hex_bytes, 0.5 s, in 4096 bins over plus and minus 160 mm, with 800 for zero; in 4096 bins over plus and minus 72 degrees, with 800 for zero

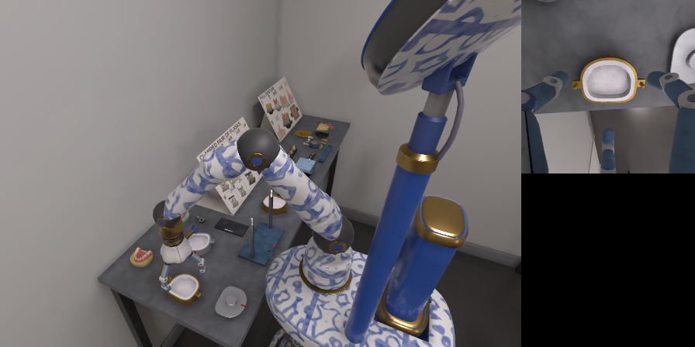R -250 806 595, 0 100 0, 51 0 -86, 106, tips 0 -61 147, 53 30 147, -53 30 147. Base. Camera 902, 0 58 82, 100 0 0

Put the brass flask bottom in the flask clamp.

81E80195780D7F27E3406800800800800800800800800800800800800
